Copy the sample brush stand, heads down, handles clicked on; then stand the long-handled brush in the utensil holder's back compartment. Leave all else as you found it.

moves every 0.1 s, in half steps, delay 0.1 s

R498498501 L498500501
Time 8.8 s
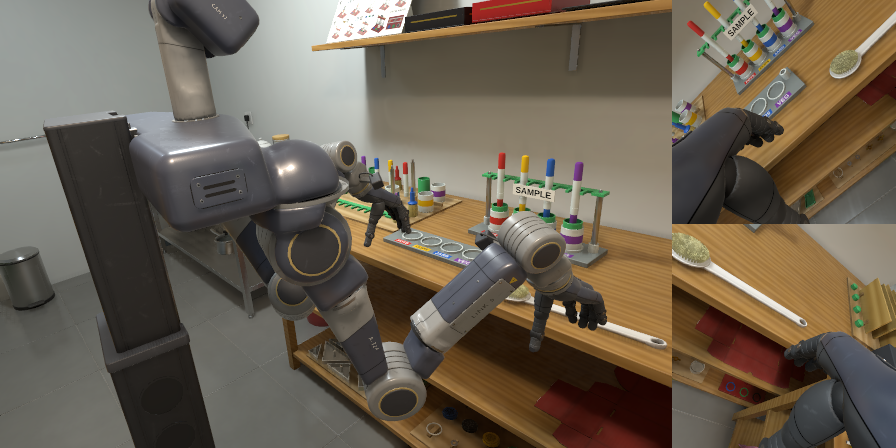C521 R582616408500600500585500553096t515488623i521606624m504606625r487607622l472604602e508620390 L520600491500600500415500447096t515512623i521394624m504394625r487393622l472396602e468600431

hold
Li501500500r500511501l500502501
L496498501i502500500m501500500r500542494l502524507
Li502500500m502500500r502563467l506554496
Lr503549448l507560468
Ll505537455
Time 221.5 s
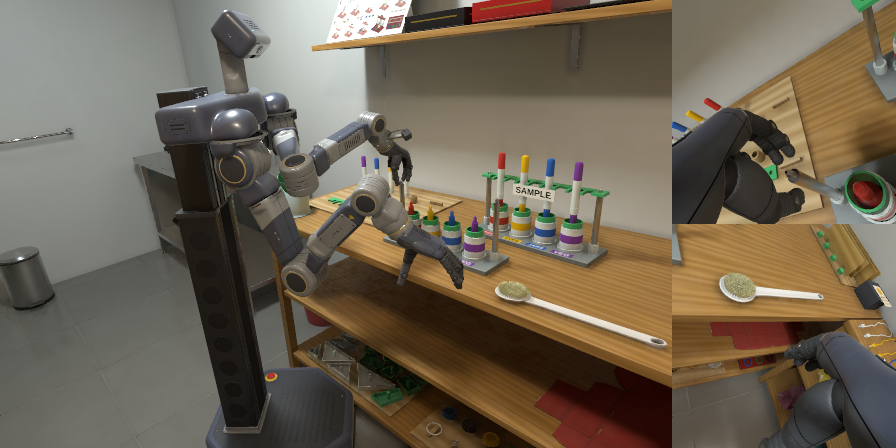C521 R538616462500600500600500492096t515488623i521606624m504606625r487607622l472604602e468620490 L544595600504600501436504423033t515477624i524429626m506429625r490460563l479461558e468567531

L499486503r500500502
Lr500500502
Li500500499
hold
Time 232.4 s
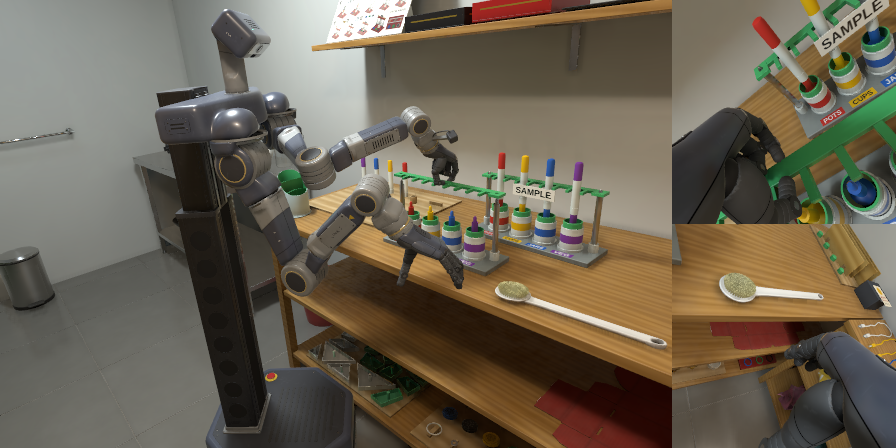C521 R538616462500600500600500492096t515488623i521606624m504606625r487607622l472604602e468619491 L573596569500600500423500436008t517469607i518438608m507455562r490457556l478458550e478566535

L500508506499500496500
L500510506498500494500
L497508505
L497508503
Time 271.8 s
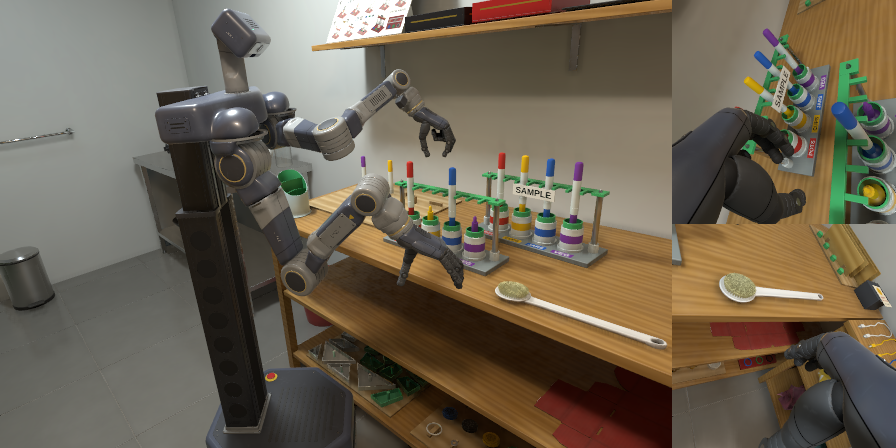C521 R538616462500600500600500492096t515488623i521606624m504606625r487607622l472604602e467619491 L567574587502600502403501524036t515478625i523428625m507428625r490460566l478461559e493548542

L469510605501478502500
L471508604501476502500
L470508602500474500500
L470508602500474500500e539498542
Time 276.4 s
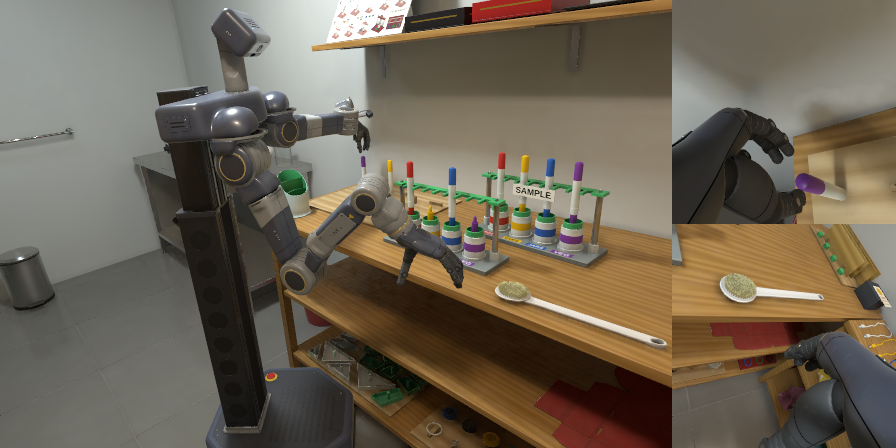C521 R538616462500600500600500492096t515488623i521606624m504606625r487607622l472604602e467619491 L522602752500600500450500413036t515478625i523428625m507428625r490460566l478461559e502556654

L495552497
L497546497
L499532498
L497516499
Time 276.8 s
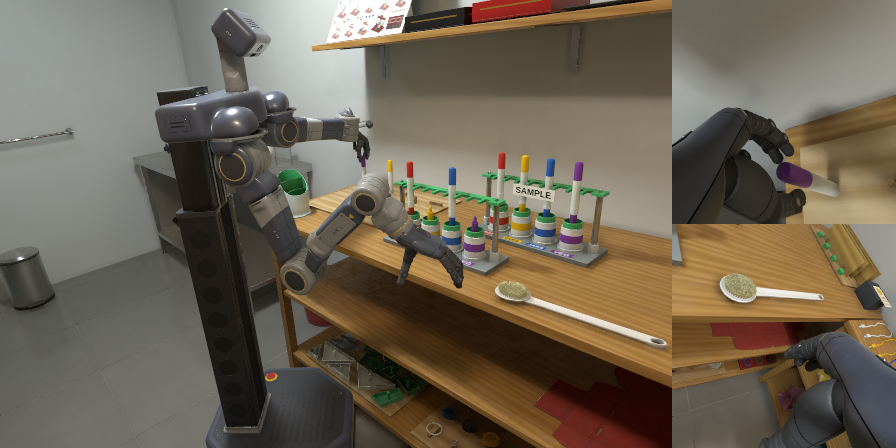C521 R538616462500600500600500492096t515488623i521606624m504606625r487607622l472604602e467619491 L521613751500600500451500413036t515478625i523428625m507428625r490460566l478461559e502561653

hold
L497498497
hold
hold
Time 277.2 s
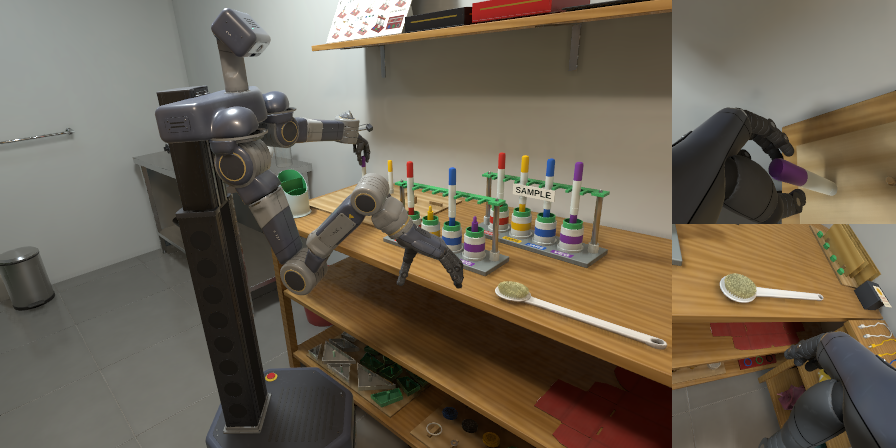C521 R538616462500600500600500492096t515488623i521606624m504606625r487607622l472604602e467619491 L521615751500600501451500413036t515478625i523428625m507428625r490460566l478461559e502562653

hold
Lt500494500i500505500m500505500
hold
Lt500494500i500505500m500505500
Lt500495500i500505500m500505500
Lt500495500i500505500m500505500
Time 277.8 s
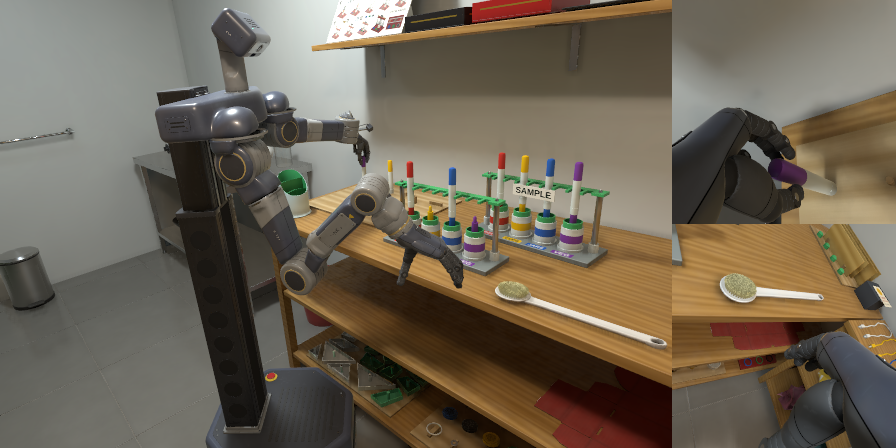C521 R538616462500600500600500492096t515488623i521606624m504606625r487607622l472604602e467619491 L521615751500600501451500413024t515472625i523433625m507433625r490460566l478461559e502562653

Lt500496500i500505500m500505500
Lt500495500i500505500m500505500
Lt499500500i500501500m500505500
Lt500495498i500502499m500501499
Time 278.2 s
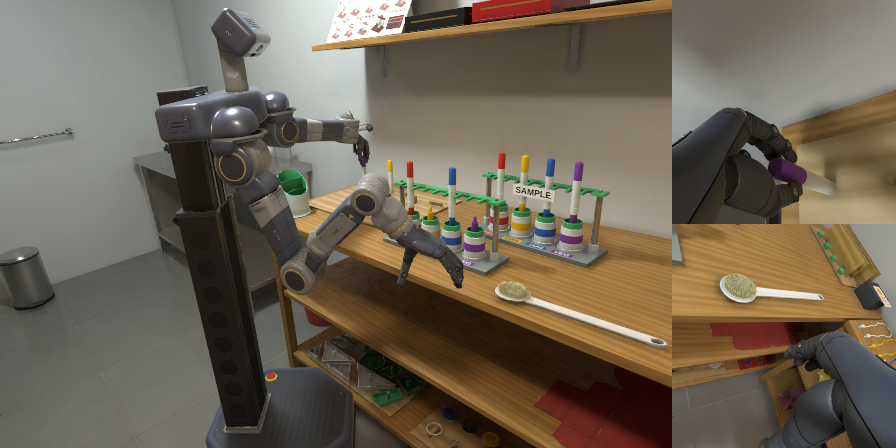C521 R538616462500600500600500492096t515488623i521606624m504606625r487607622l472604602e467619491 L521615751500600501451500413016t515469625i524438626m507439626r490460566l478461559e502562653

Lt501488496i499505498m499503498r500500498l501500498
Lt501485495i499506498m499504497r500500497
Lt501487496l501500497
L497484499m500505498r500500497e503486501
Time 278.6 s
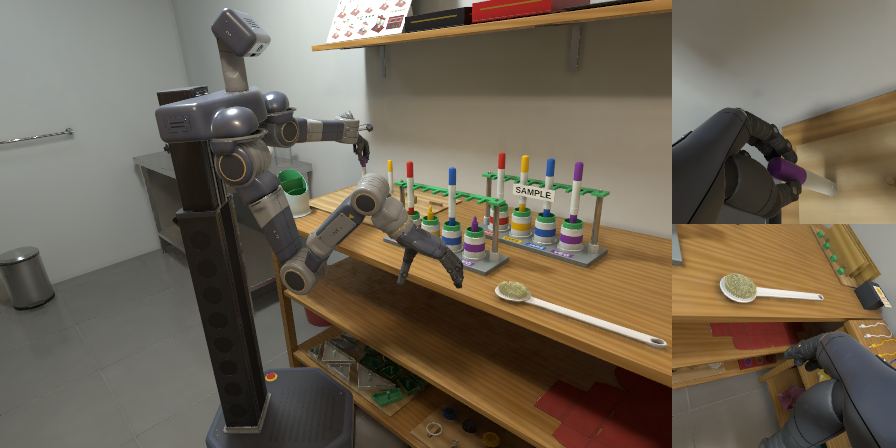C521 R538616462500600500600500492096t515488623i521606624m504606625r487607622l472604602e467619491 L521615751500600501451500413014t515467624i524438625m506439625r490460564l479461558e502562653

L497460497i499507498r500500497l501500498
L505440482m500506498r500500497l500500498
L515438449500502500500t501487496r500500497l500500498
L525444421500504500500t501486496i499508498l500500498
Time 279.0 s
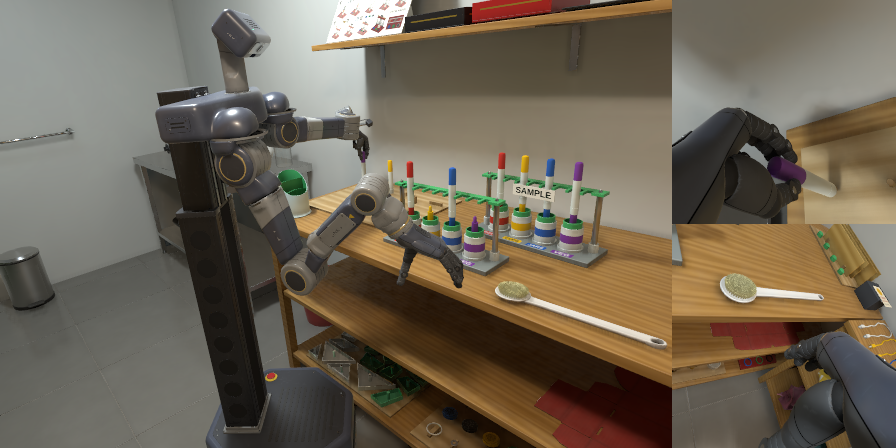C521 R538616462500600500600500492096t515488623i521606624m504606625r487607622l472604602e468619490 L522606749500600501451501413013t515467624i524438625m506439625r490460561l479461555e507557648

L529456407500506500500t501485495m500507497r500499497l500499498e556480421
L529462402498510501500t502484495i498509497l500499498
L529466402498514501500r500499498
L529466402500516500500r500499499l500499499
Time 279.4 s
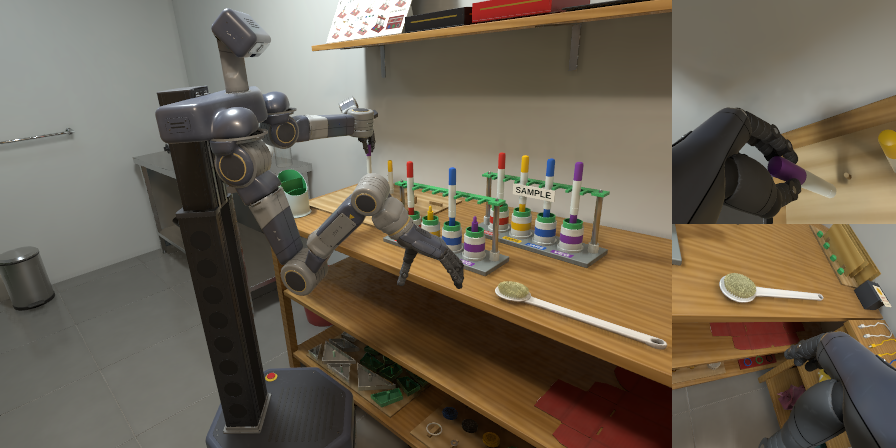C521 R538616462500600500600500492096t515488623i521606624m504606625r487607622l472604602e467619491 L528597729500600500446501416013t515467624i524439625m506439625r490459558l478460552e518553630

L529466402500518500500r500499499l500499499e528488417
L531466400498520501500e522480424
L531464400498524501500e516482426
L529466402500524500500r500499499e511484423
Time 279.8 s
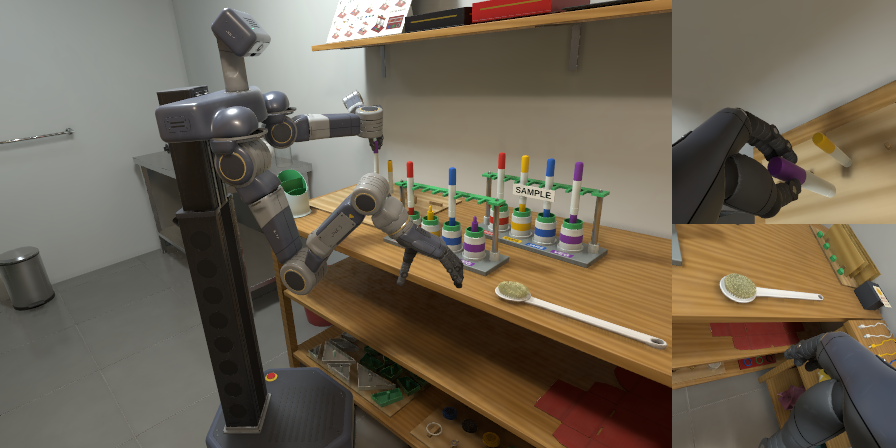C521 R538616462500600500600500492096t515488623i521606624m504606625r487607622l472604602e467619491 L535590707500600500434501425013t515467624i523439625m506439625r490458557l478459551e522550612

L529466402500524500500
L529466402498524501500
L529466402498524501500
L529466402498524501500e494480428
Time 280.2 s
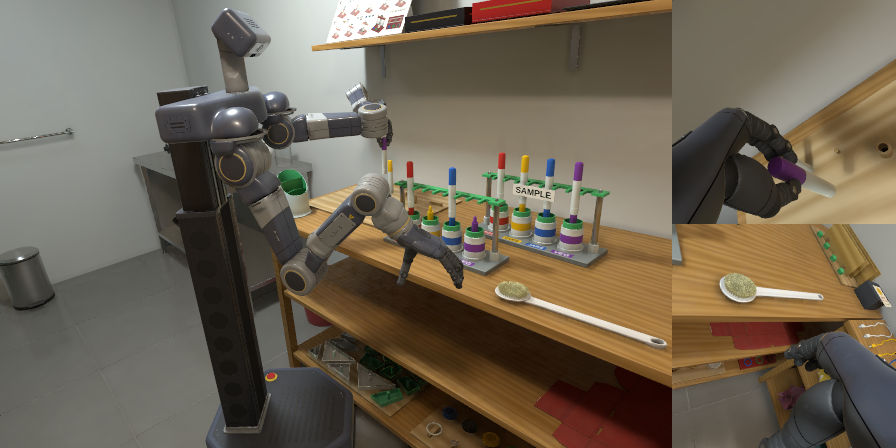C521 R538616462500600500600500492096t515488623i521606624m504606625r487607622l472604602e467619491 L542583686500600501422501438013t515467624i523439625m506439625r490457556l478459551e523548596

L531466402498524501500e490482430
L530466404500524500500e486486431
L530466404500524500500e483488434
L530466404500524500500e480486437
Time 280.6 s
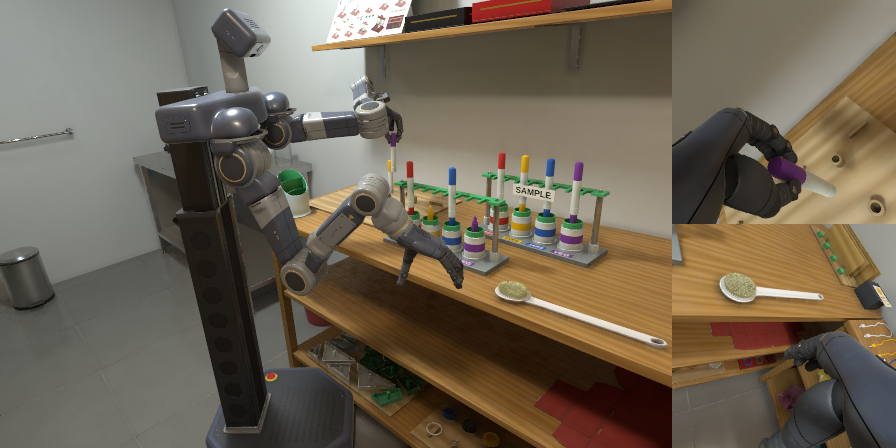C521 R538616462500600500600500492096t515488623i521606624m504606625r487607622l472604602e467619491 L548576665500600501412501453013t515467624i523439625m506439625r490457556l478459551e520544580

L530468404498524501500e477490436
L530468404498524501500e475488441
L530466404500524500500
L530466404499524498500
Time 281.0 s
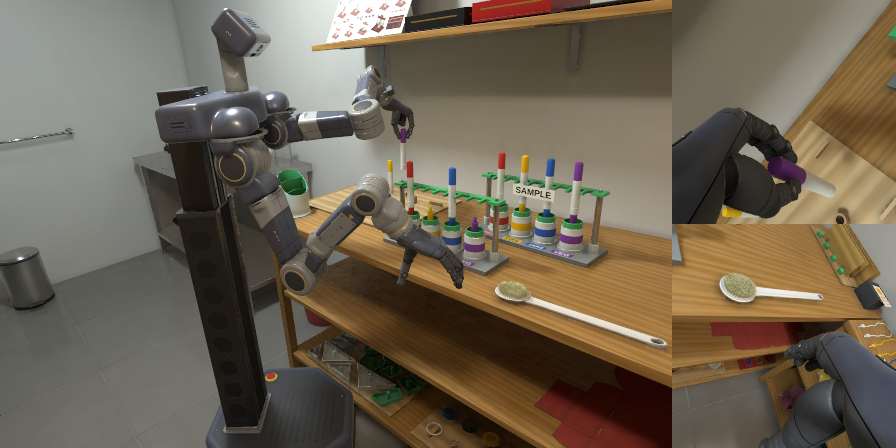C521 R538616462500600500600500492096t515488623i521606624m504606625r487607622l472604602e467619491 L555569643500600500405500470013t515467624i523439625m506439625r490457556l478459551e514542567

L528468405498524501500
L528468405498524501500e471490457
L530466404500524500500e470486459
L530466404499524498500e469484462
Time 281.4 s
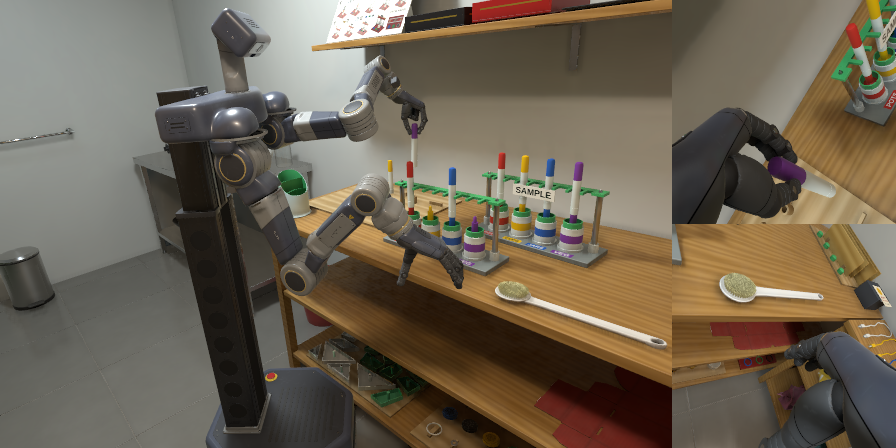C521 R538616462500600500600500492096t515488623i521606624m504606625r487607622l472604602e467619491 L562562622500600500401500488013t515467624i523439625m506439625r490457556l478459551e507540557

L530468404499524498500
L528468405498524501500
L529466407498524501500
L531466406499524498500e480482483
